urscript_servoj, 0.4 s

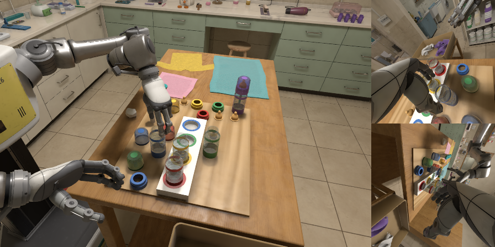R joints 72 81 -73 136 39 -27 -22, 619 -150 1052, 90 10 -42, -18 97 -16, 78, tips 11 4 134, 25 98 136, 6 98 135, -11 99 131. L joints 67 67 -48 128 75 -72 40, 591 162 1014, 0 1 -100, -80 61 1, 75, tips 11 -5 134, 25 -97 136, 7 -97 136, -11 -43 71. Torso joints 626. Base. Camera 858 -357 1499, -24 73 -64, 94 33 2
servoj([1.2622, 1.4111, -1.2736, 2.3804, 0.6739, -0.4768, -0.3885]) # right
rq_move(64) # right
set_thumb([0.011, 0.004, 0.134]) # right
set_index([0.025, 0.098, 0.136]) # right
set_middle([0.006, 0.098, 0.135]) # right
set_ring([-0.011, 0.099, 0.131]) # right
servoj([1.1718, 1.1686, -0.8435, 2.2394, 1.3032, -1.2587, 0.6903]) # left
rq_move(71) # left
set_thumb([0.011, -0.005, 0.134]) # left
set_index([0.025, -0.097, 0.136]) # left
set_middle([0.007, -0.097, 0.136]) # left
set_ring([-0.011, -0.043, 0.071]) # left
set_torso([0.626])
set_base([0.000, 0.000, 0.0000])

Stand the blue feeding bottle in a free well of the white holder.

set_index([0.025, 0.097, 0.136]) # right
servoj([1.1045, 1.1505, -0.8750, 2.2536, 1.2085, -1.2237, 0.7058]) # left
rq_move(93) # left
set_thumb([0.012, -0.010, 0.134]) # left
set_index([0.025, -0.094, 0.136]) # left
set_middle([0.007, -0.092, 0.136]) # left
set_ring([-0.011, -0.043, 0.072]) # left
set_base([0.000, 0.000, -0.0003])
